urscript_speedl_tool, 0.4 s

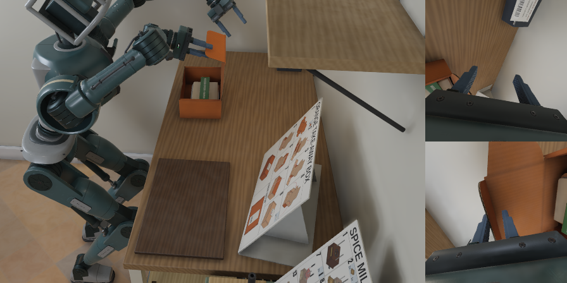R -11 727 1399, 96 29 -2, -29 96 1, 25. L 102 756 1660, 63 66 -40, 72 -70 -2, 75. Base. Camera 968, 1 63 77, 100 -1 0

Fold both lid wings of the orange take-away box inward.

speedl(in_tool([0.175, -0.005, 0.026, -0.28, -0.06, 0.02]), a=5) # right
rq_move(82) # right
speedl(in_tool([-0.005, 0.005, 0.008, 0.00, 0.00, 0.00]), a=5) # left
rq_move(81) # left
set_base([0.000, 0.000, 0.000])
